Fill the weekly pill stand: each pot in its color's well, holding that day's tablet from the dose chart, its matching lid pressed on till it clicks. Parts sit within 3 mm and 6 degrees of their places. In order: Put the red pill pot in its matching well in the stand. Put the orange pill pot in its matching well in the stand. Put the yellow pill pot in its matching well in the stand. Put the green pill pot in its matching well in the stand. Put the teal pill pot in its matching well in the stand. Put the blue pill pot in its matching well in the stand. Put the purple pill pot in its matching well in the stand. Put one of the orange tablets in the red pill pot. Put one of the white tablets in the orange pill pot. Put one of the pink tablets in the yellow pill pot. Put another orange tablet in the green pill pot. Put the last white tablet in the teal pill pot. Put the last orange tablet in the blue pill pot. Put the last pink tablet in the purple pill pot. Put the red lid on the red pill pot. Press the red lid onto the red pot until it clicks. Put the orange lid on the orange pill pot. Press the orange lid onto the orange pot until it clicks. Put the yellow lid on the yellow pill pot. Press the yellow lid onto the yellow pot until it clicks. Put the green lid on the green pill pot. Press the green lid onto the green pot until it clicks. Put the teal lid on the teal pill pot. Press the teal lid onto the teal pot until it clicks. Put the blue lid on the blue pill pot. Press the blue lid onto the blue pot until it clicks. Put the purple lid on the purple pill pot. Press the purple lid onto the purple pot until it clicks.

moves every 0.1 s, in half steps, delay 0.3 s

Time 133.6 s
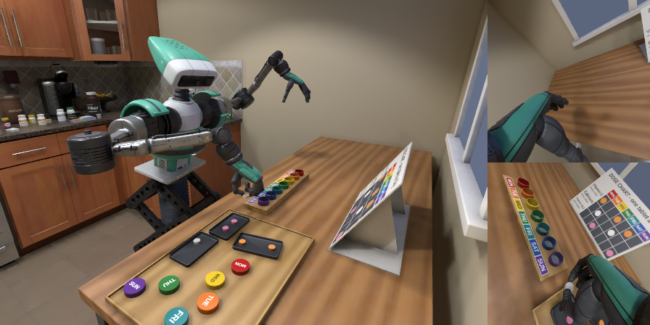C520 R505597443487599500599513499006t518531607i518561608m506544569r490541561l478540555e411548406 L565538584500600500400500501096t515512623i521394624m504394625r487393622l472396602e501541639

R566506586501512497500
R565506584501510497500e602496547
R565504584500510500500e598494554
R567504583500510500500e593498562
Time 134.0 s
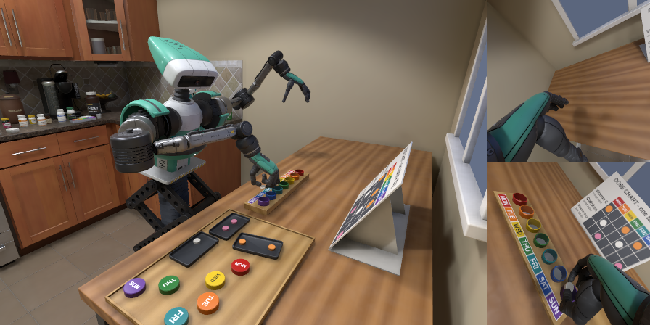C520 R520598461487599501599513490006t518531607i518561608m506544569r490541561l478540555e435548409 L565538584500600500400500501096t515512623i521394624m504394625r487393622l472396602e501541639

R567508583499508498500e585502567
R564508583501506497500e575502571
R563506581502506499500
R558506574500506500500
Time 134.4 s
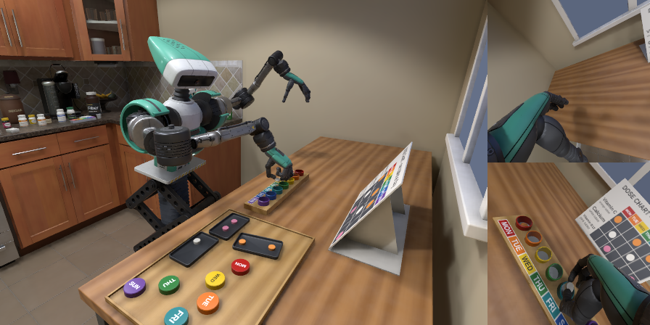C520 R535600479487599502598513482006t518531607i518561608m506544569r490541561l478540555e457547421 L565538584500600500400500501096t515512623i521394624m504394625r487393622l472396602e501541639

R546504558
R532502539501502497500
R516500518
hold
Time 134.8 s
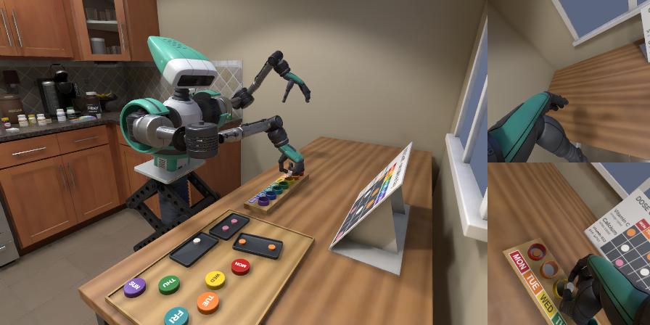C520 R549601497487599503597513478006t518531607i518561608m506544569r490541561l478540555e473548438 L565538584500600500400500501096t515512623i521394624m504394625r487393622l472396602e501541639

hold
hold
R500500500
hold
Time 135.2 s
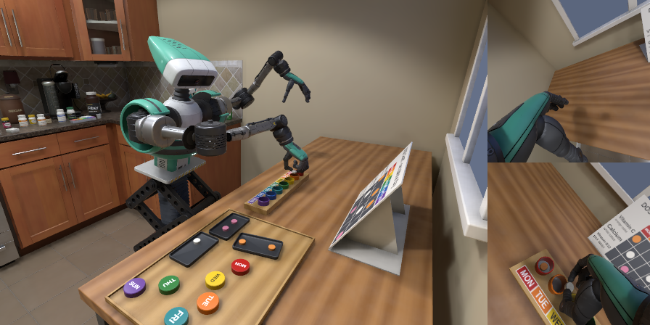C520 R554601502488599503597512477006t518531607i518561608m506544569r490541561l478540555e476549444 L565538584500600500400500501096t515512623i521394624m504394625r487393622l472396602e501541639

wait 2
R504506514
R508514528
R507516522
R503512508
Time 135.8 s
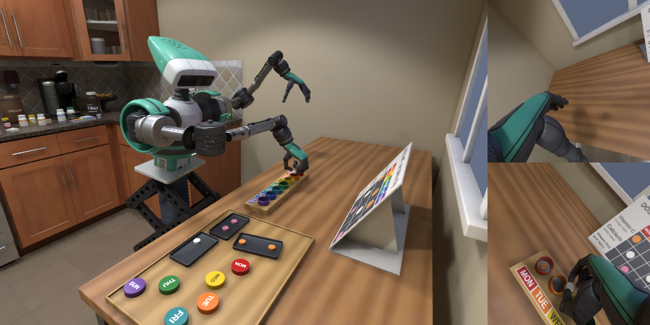C520 R554602502488599503597512477006t518531607i518561608m506544569r490541561l478540555e477549445 L565538584500600500400500501096t515512623i521394624m504394625r487393622l472396602e501541639

Rt500501500i500499500
R499502498t500499500i500501500
Rt500498500i500502500
Rt500497500i500503500
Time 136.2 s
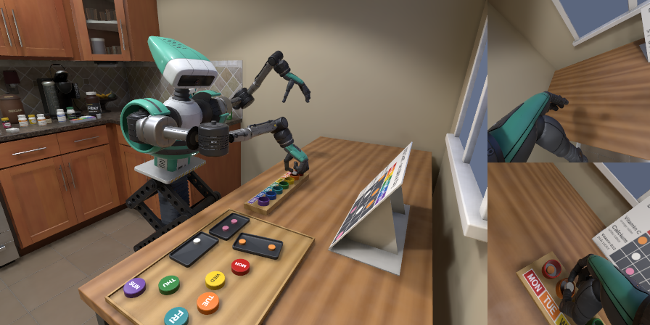C520 R555605506488599503597512477006t518531607i518561608m506544569r490541561l478540555e478551447 L565538584500600500400500501096t515512623i521394624m504394625r487393622l472396602e501541639

Rt500496500i499505500m500500502r500500502l500500501
Rt500498500m500500504r500499503l500500502
hold
Rm500500503r500500502l500500502
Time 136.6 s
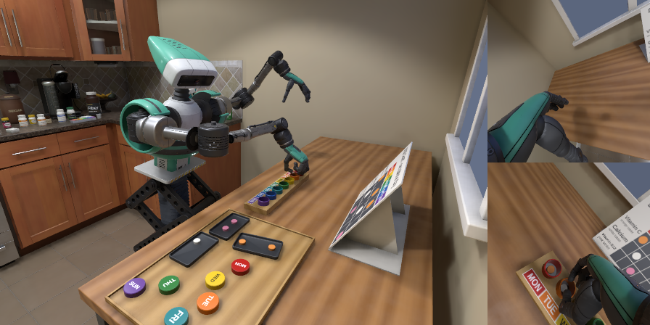C520 R555605506488599503597512477010t517529607i518563608m506544569r490541561l478540555e478551447 L565538584500600500400500501096t515512623i521394624m504394625r487393622l472396602e501541639

Ri500500499r500500502
hold
Rm500500501l501499501
Rl501499501
R499496498
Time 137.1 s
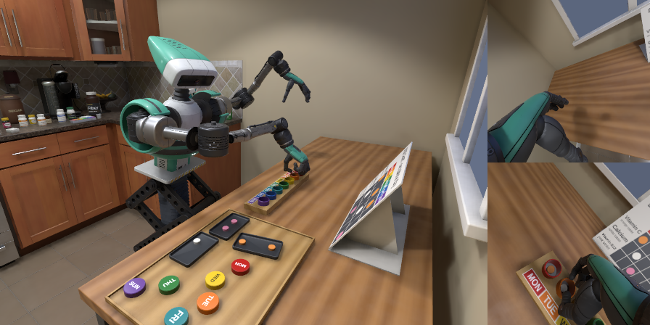C520 R555605506488599503597512477013t518527607i517567608m506544573r490541565l478540558e478551447 L565538584500600500400500501096t515512623i521394624m504394625r487393622l472396602e501541639

R493486493500498500500e496486490
R484478479500496500500
R467484452500492500500
R451494429500490500500
R440498415500486500500e437498414
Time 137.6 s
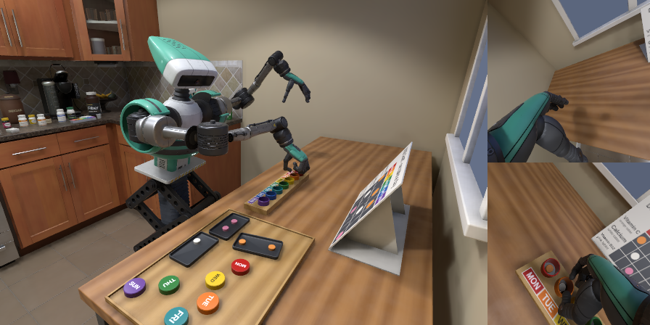C520 R554603505488599503597512478013t518527607i517567608m506544574r490540566l479539559e478550446 L565538584500600500400500501096t515512623i521394624m504394625r487393622l472396602e501541639

R436500410500482500500e425496415
R436500410498480501500
R436500410499480503500
R436500410501478502500
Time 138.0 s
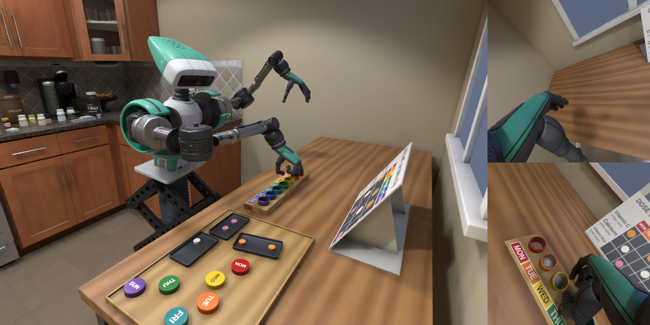C520 R541602487489599501599511488013t518527607i517567608m506544574r490540566l479539559e463548427 L565538584500600500400500501096t515512623i521394624m504394625r487393622l472396602e501541639

R436502410501476502500e398500443
R436504410498474501500e398498453
R436504410498474501500e397500463
R437506412501476502500
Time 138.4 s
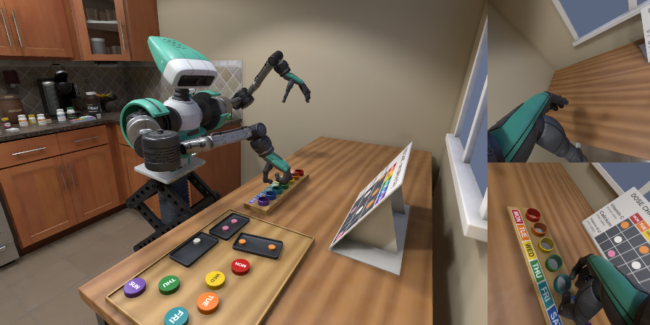C520 R529602470488599500599512502013t518527607i517567608m506544574r490540566l479539559e448549415 L565538584500600500400500501096t515512623i521394624m504394625r487393622l472396602e501541640

R437506412501476502500
R437508412501476502500
R437508412500478500500
R436508410498480501500
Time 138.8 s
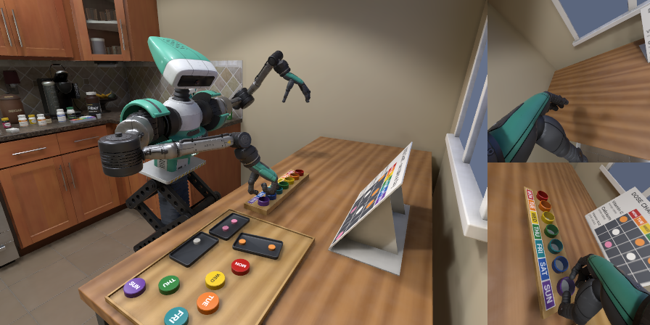C520 R515603451488599497597512521013t518527607i517567608m506544574r490540566l479539559e425550407 L565538584500600500400500501096t515512623i521394624m504394625r487393622l472396602e501541639

R437510412498482501500
R440508415501484502500
R443508420501486502500
R455506436500490500500
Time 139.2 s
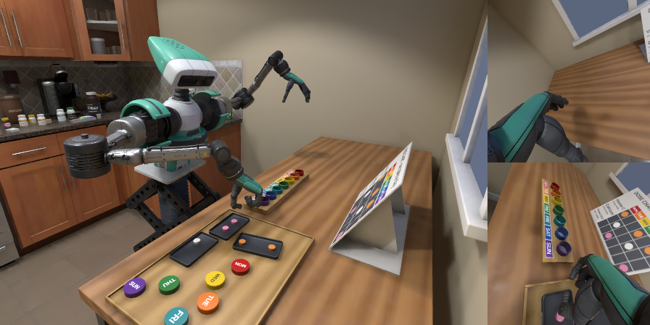C520 R501605431489599495593512536013t518527607i517567608m506544574r490540566l479539559e405550406 L565538584500600500400500501096t515512623i521394624m504394625r487393622l472396602e501541639

R470504455
R485502476498498501500
hold
R500500500
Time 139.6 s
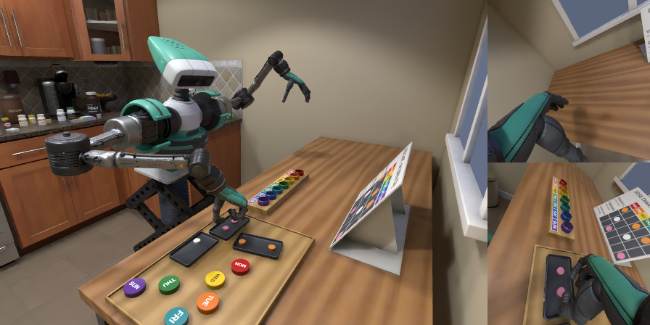C520 R490607416490599495589511544013t518527607i517567608m506544574r490540566l479539559e392550409 L565538584500600500400500501096t515512623i521394624m504394625r487393622l472396602e501541639

hold
hold
hold
hold
R496510509
